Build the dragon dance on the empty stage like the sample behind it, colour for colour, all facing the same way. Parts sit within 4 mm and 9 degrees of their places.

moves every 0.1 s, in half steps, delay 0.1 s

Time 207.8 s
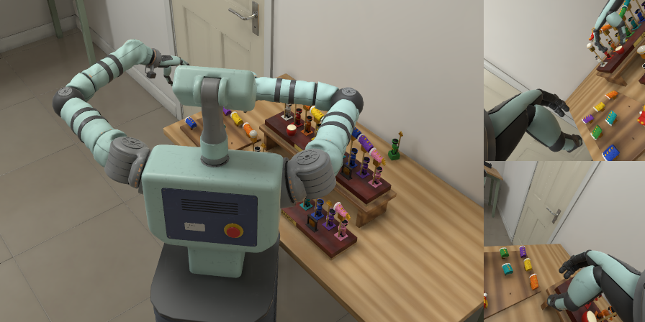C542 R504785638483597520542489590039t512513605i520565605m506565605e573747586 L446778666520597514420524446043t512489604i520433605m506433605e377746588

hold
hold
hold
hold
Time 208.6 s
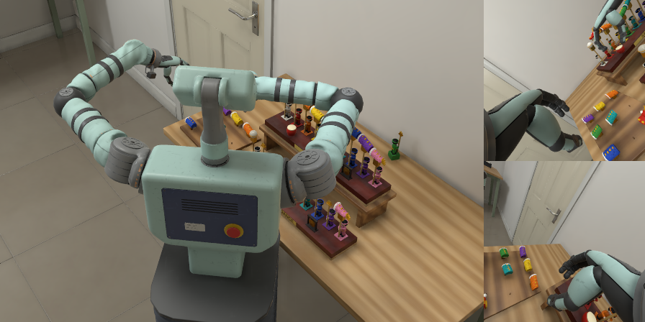C542 R505782639484597520542489590039t512513605i520565605m506565605e574745586 L445781668520597514420524446043t512489604i520433605m506433605e378748590

R552406502495490491500 L509596519
R572398502492482488500 L508614521
R588404501490476484500 L508622521
R603426501488468479500 L508612517e540566514
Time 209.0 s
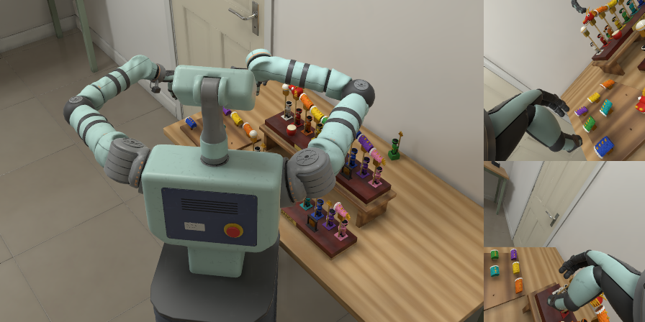C542 R518763640490599513531490595039t512513605i520565605m506565605e584734579 L446803673520597513420524446043t512489604i520433605m506433605e384763593

R611454503488460474500 L507594514e539554511
R614490502488456473500 L504564511
R615520500490454469500 L504536506
R615532500493452468500 L502514501
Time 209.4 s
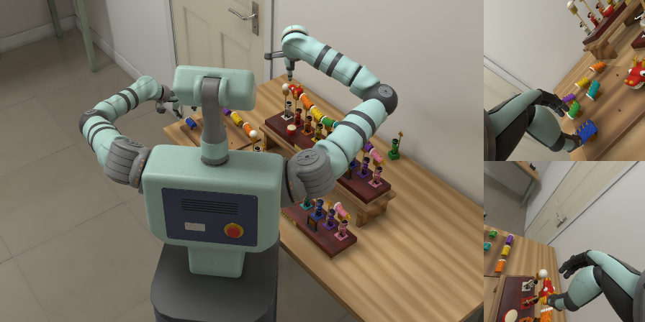C542 R543757641506600504499496600039t512513605i520565605m506565605e597737569 L448822676520597513419524446043t512489604i520433605m506433605e391772594

R616538501495454469500 L501500498
R617538499497458472500e542542453
R620534498499462478500e538540451
R624532498500466480500
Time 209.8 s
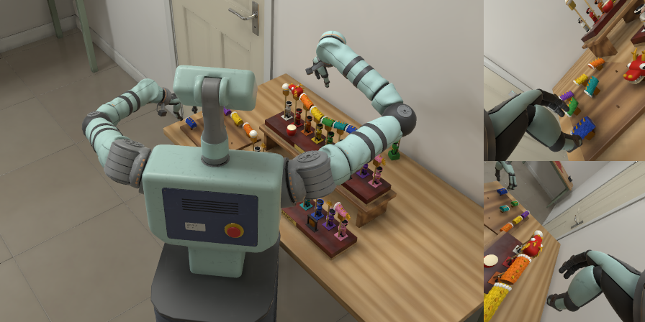C542 R570765641526596506466503594039t512513605i520565605m506565605e607746557 L448823677520597514420524446043t512489604i520433605m506433605e391772594

R624534498499468482500
R620542498500470485500
R615556494500472487500
R600574489501474487500
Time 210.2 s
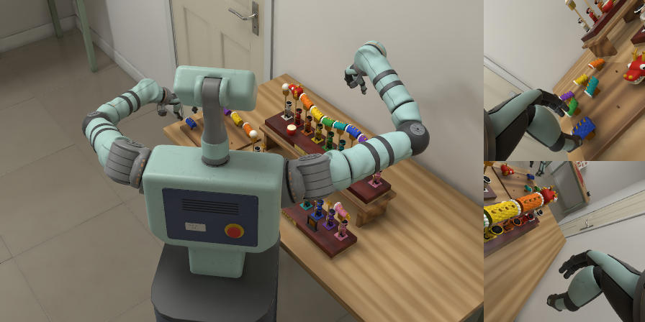C542 R598775641534593514445508583039t512513605i520565605m506565605e613752548 L448823677520597514420524446043t512489604i520433605m506433605e391772594

R585592484501474487500
R571604480501474487500
R558610479503476488500
R544602481505478489500
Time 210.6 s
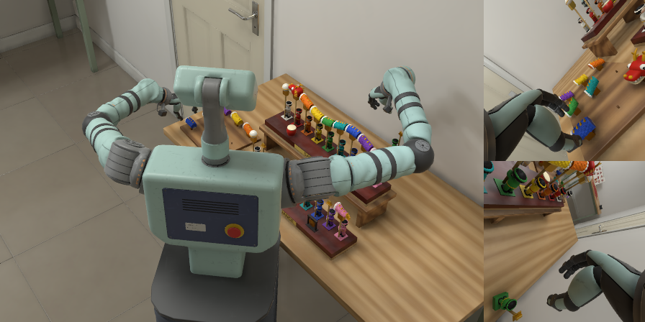C542 R616797638538590522430513571039t512513605i520565605m506565605e614763541 L448823677520597514420524446043t512489604i520433605m506433605e391772594

R532586484504482491500
R519560487501488494500
R510536489500494496500
R503514495
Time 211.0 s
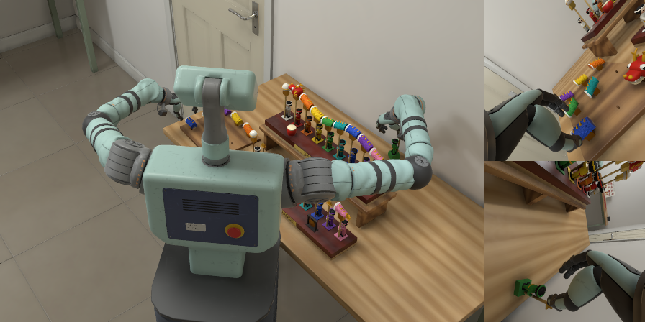C542 R623814636540587528423515562039t512513605i520565605m506565605e614770539 L448823677520597514420524446043t512489604i520433605m506433605e391772594

hold
hold
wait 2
R496496498 L497496497
L496496498
